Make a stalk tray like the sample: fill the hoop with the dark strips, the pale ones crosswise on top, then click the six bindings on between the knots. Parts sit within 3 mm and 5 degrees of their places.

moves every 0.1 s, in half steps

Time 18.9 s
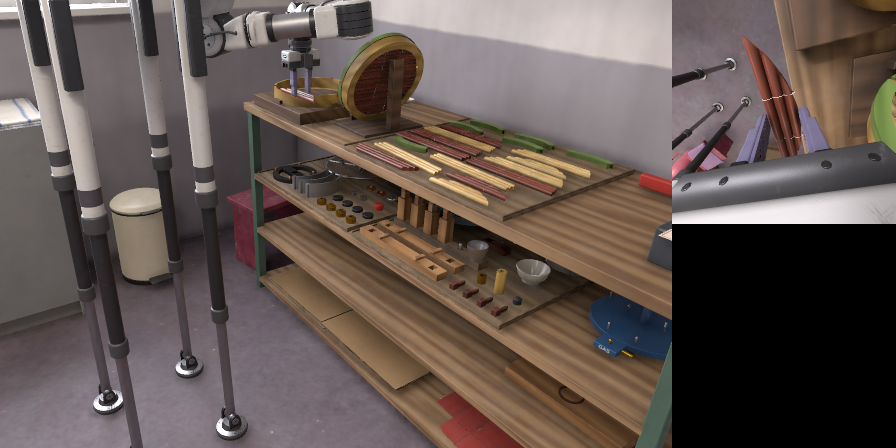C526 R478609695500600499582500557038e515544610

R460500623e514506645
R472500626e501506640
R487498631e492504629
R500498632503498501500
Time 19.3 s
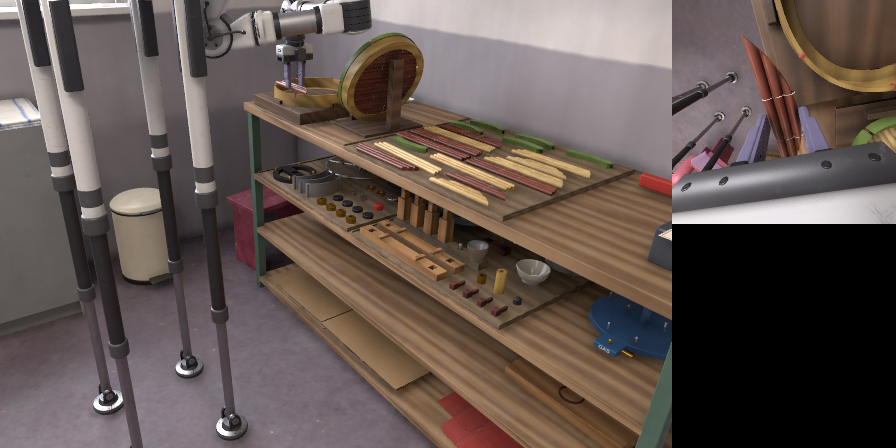C526 R473609721500600499582501557038e516545639

R519498631
R535500626
R548500623
R559500618
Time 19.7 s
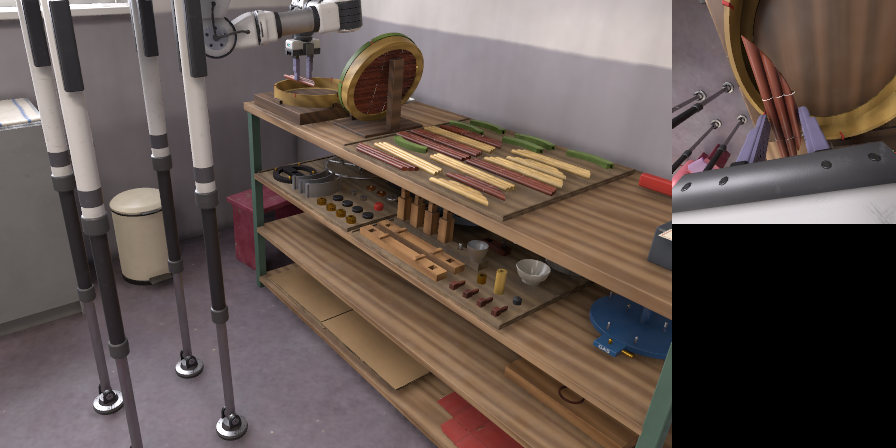C526 R480609746499600499582501558038e511546660

R572500613
R583500607
R590498599
R594500591
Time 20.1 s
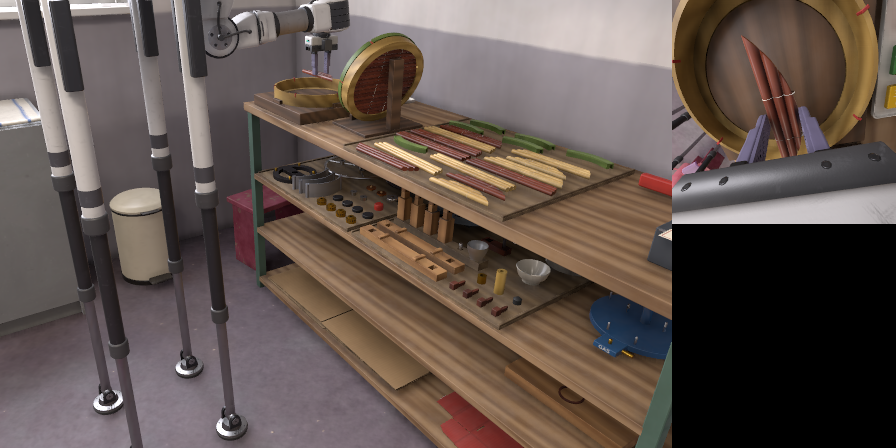C526 R494609765499600499582502558038e503549676

R586504577504498498500
R574512560
R549520536
R527526513501500497500
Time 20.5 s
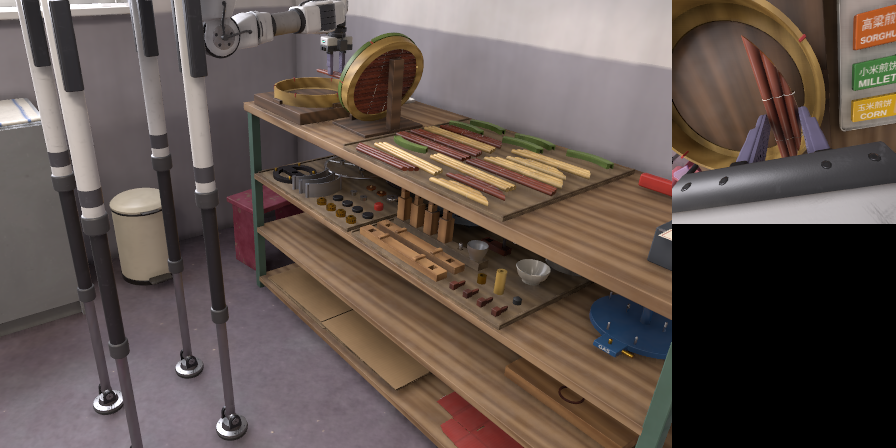C526 R508612777499600500581501558038e493552689

R511520500
hold
hold
hold
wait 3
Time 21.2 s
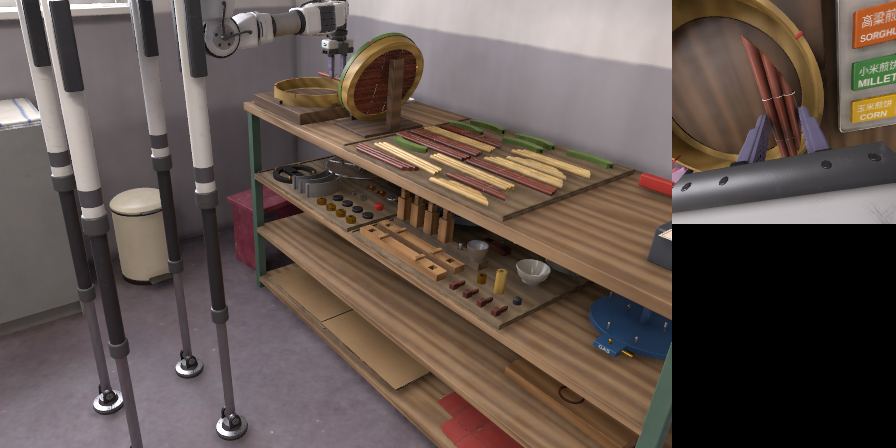C526 R509614777500600500581500558038e493553689

R503500501
hold
R502500499
hold
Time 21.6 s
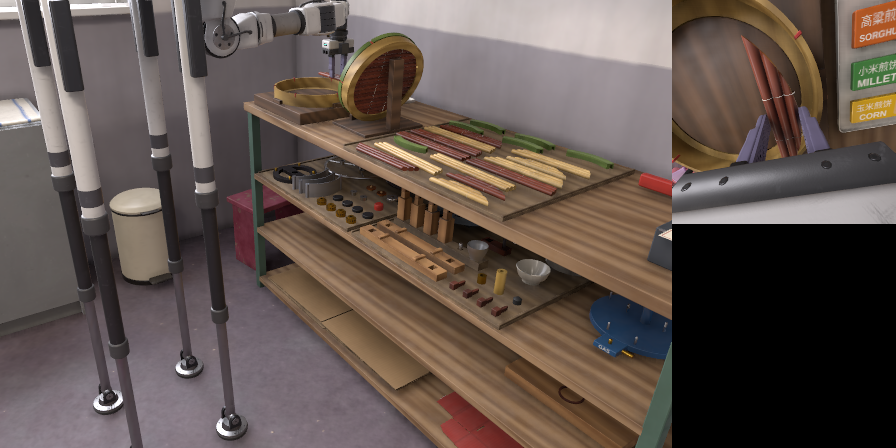C526 R509614777500600500581500558038e493553689

hold
hold
R497500519500494500500
R493500535500486500500
